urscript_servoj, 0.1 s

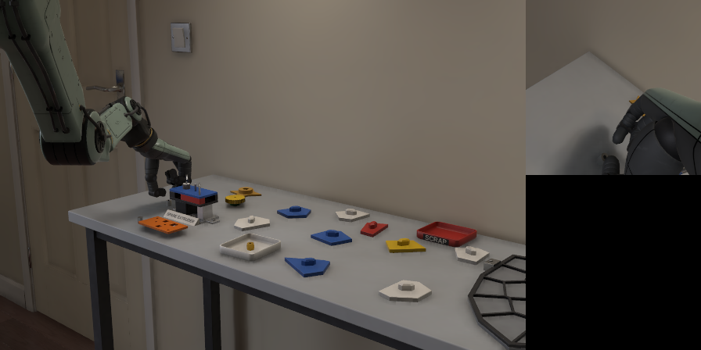R joints -40 30 64 -29 -64 48, 662 390 28, 7 0 -100, 100 -3 7, 10, tips 22 35 129, 24 76 130, 8 52 82, -13 49 74. Torso joints 680. Camera -401 -961 499, 70 68 -24, 69 -72 -1
servoj([-0.7025, 0.5260, 1.1129, -0.5095, -1.1181, 0.8328])
rq_move(233)
set_thumb([0.022, 0.035, 0.129])
set_index([0.024, 0.076, 0.130])
set_middle([0.008, 0.052, 0.082])
set_ring([-0.013, 0.049, 0.074])
set_torso([0.680])

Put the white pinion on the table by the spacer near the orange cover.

servoj([-0.7119, 0.5351, 1.2198, -0.5263, -1.2595, 0.8495])
rq_move(237)
set_thumb([0.022, 0.036, 0.129])
set_index([0.023, 0.076, 0.130])
set_middle([0.008, 0.053, 0.088])
set_ring([-0.013, 0.048, 0.079])
